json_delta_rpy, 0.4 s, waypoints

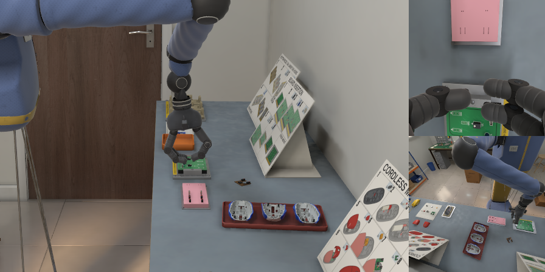R 644 5 849, 14 -4 -99, -98 16 -14, 12, tips 0 -18 159, 15 17 161, -15 16 160. Base. Camera 327 -2058 1554, 17 94 -29, 99 -17 2

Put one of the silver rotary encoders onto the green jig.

{"arm": {"position": {"x": 9.0, "y": -78.3, "z": -0.7}, "rotation": {"roll": 11.0, "pitch": -4.0, "yaw": -46.2}, "thumb": {"thumb_x": 0.0, "thumb_y": -0.7, "thumb_z": -0.1}, "index": {"index_x": 0.0, "index_y": 0.6, "index_z": 0.6}, "middle": {"middle_x": 0.0, "middle_y": -0.3, "middle_z": 0.2}}}
